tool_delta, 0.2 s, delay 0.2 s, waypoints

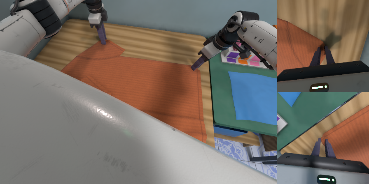R 284 491 431, -13 97 19, -81 0 -58, 19. L -196 493 624, 0 100 0, 4 0 100, 20. Base. Head 29 60. Camera 1308, 0 87 50, 100 0 0

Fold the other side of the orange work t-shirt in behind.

R500507502500501500491 L500494502500500500490 B500500500 E497498
